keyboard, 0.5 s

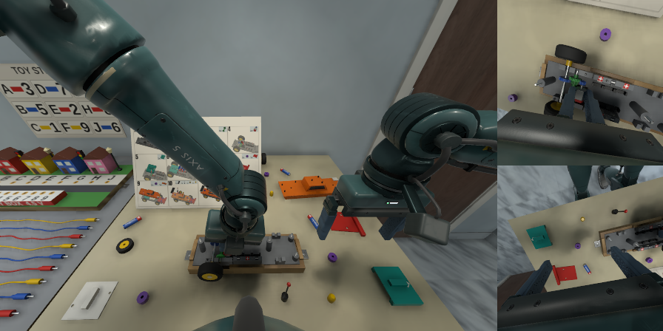R 198 279 183, 0 100 1, -100 0 0, 110. L -48 384 214, -21 97 15, 98 21 5, 18. Base. Head 0 35. Camera 442, 0 57 82, 100 0 0

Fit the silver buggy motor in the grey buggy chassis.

L> f2 w1 k8 x9
